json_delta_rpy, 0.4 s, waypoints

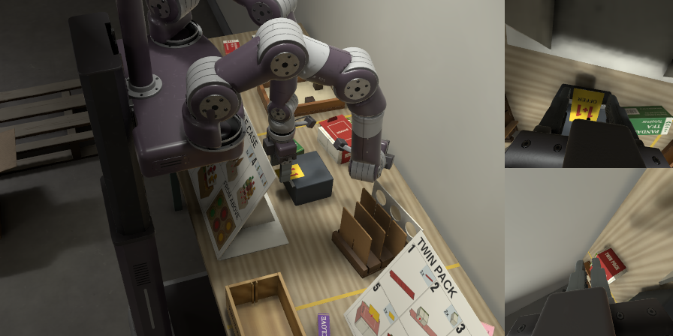R 519 -114 167, 56 64 -52, -34 -40 -85, 12. L 269 -35 99, 0 0 -100, -4 100 0, 56. Base. Camera -158 -1161 1316, 21 67 -71, 95 -30 0

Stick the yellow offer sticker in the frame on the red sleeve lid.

{"left": {"position": {"x": 0.2, "y": 0.2, "z": -17.7}, "rotation": {"roll": -0.1, "pitch": -0.4, "yaw": 0.2}}}
